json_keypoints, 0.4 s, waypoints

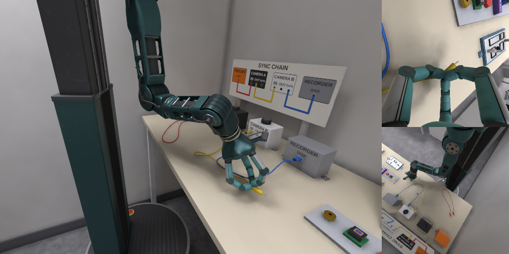R 376 -306 43, 31 -52 -80, -53 -79 30, 2, tips 0 -10 137, 6 3 134, -10 6 137. Base. Camera 129 -652 377, 16 91 -38, 99 -16 4
{"arm": {"points": [338.1, -244.1, 138.6, 381.4, -297.3, 39.6, 369.6, -314.7, 46.2], "thumb": [0.0, -10.1, 137.4], "index": [5.6, 3.2, 133.9], "middle": [-9.9, 5.7, 137.5]}, "base": [0.0, 0.0, 0.000]}

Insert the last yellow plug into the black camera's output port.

{"arm": {"points": [342.2, -145.6, 155.9, 395.9, -189.3, 57.4, 389.6, -207.2, 63.9], "thumb": [0.0, -3.1, 132.4], "index": [2.6, 1.2, 131.9], "middle": [-0.9, 0.7, 130.5]}}
